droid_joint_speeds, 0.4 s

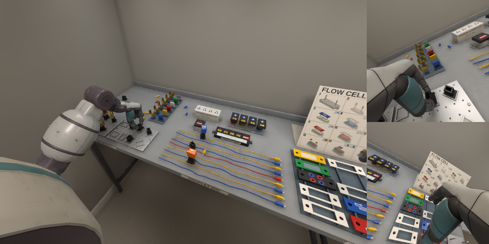R joints 77 54 -36 131 -128 100 -127, 629 -230 222, 0 0 -100, 100 0 0, 119, tips 21 -14 152, 30 130 154, 6 130 155. L joints 12 43 36 118 51 -83 15, 531 589 51, 3 -14 -99, -96 -28 1, 9, tips 22 -36 153, 24 -76 155, 9 -56 78. Torso joints 454. Base. Head 36 40. Camera 198 50 561, 62 45 -64, 59 -81 0

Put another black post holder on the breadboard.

[0.00, 0.00, 0.00, 0.00, 0.00, 0.00, 0.00, 0.00, 0.000, 0.000, 0.000, 0.000, 0.000, 0.000, 0.000, 0.000, 0.000, -0.01, -0.04, -0.02, 0.02, -0.10, 0.03, -0.02, 1.00, 0.000, 0.000, 0.000, 0.000, 0.000, 0.000, 0.000, 0.000, 0.000, 0.000, 0.000, 0.000, 0.000, 0.00, 0.00]
